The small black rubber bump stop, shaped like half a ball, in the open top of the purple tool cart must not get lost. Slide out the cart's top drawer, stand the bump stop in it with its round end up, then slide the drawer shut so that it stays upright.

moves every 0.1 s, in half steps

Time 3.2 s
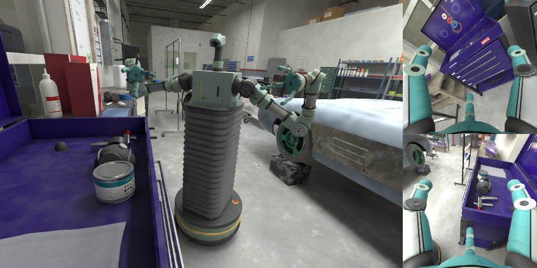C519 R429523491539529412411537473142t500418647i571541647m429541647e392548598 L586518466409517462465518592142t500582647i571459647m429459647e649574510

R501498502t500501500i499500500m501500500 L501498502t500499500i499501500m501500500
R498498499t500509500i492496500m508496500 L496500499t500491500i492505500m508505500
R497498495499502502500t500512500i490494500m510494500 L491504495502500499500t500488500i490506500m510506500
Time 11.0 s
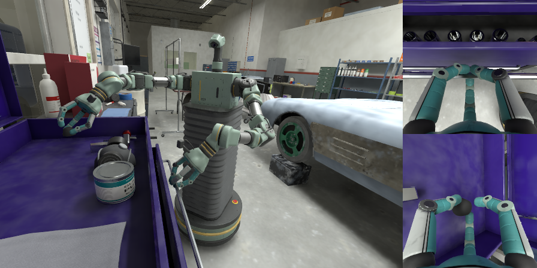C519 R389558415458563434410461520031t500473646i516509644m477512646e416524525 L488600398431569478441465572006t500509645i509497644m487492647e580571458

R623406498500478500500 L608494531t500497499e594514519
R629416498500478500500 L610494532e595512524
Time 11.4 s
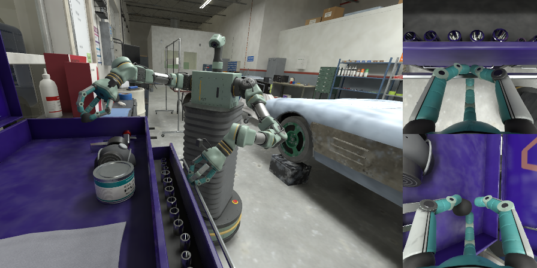C519 R406545414465562430409461511031t500473646i516509644m477512646e418515525 L502600402431569478441464573007t500509646i509497644m487493647e596573462

R646456496501474498500 L611494534i498499500m507504497
R650468497501472498500 L611494532t500498499i499499500m506503497
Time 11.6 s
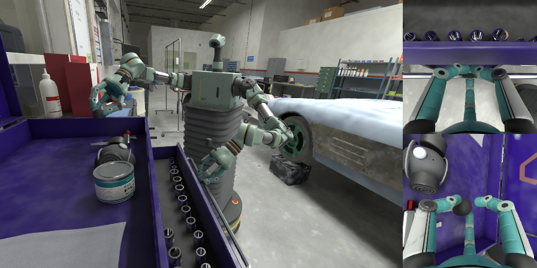C519 R420541414471562428408461503031t500473646i516509644m477512646e419512525 L512600405431569478441465573007t500509646i509497644m487493647e604573465

R652480496501472498500e534496472 L610494532
R652490498500472500500 L610496532i500498500m505503497
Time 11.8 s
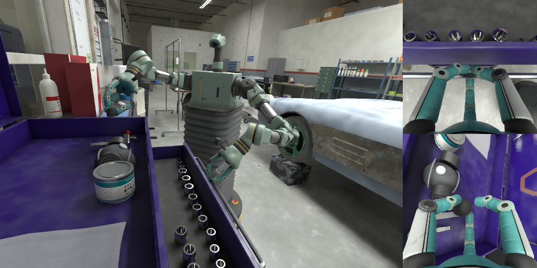C519 R432539413477563426408461496031t500473646i516509644m477512646e421511523 L520600407431569478441464573007t500510646i509497644m486493647e612572468

R652500496500472500500 L605496533t500499499m505502498
R648512497500474500500 L598496529i500498500m504502498
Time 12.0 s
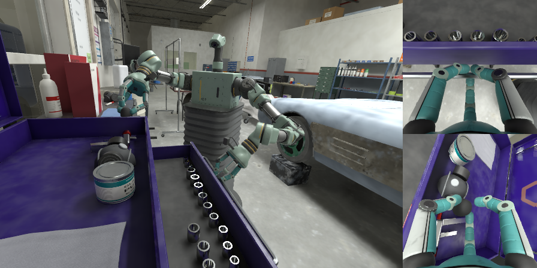C519 R444539413482563424409461489031t500473646i516509644m477512646e424511520 L528600410431569478441464573008t500510646i510496645m486493647e619571471

R646528496500474500500 L584494527
R640546496500474500500 L569496521t500497499i499499500m506502497
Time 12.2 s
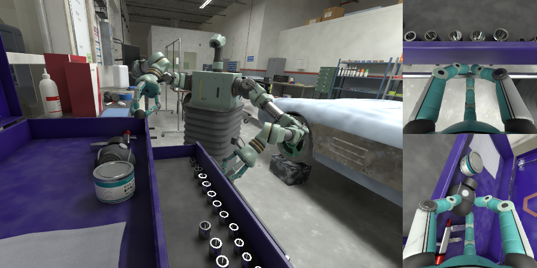C519 R453539412486563423409461484031t500473646i516509644m477512646e428511518 L534600411431569478441464573009t500511646i510496645m486493647e625570474

R631566498500476500500 L552496516t500496498i497500499m507503496
R621582497498478499500 L536496512t500495498i496501499m508503496
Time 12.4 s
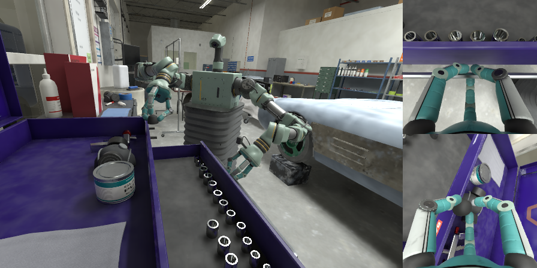C519 R467545411493563423411461476031t500473646i516509644m477512646e431514515 L540600413431569478441464573008t500510646i510496645m486493647e629568476

R608596498499480498500 Lt500496498i497500499
R596604499499482498500 L511494505m507503497
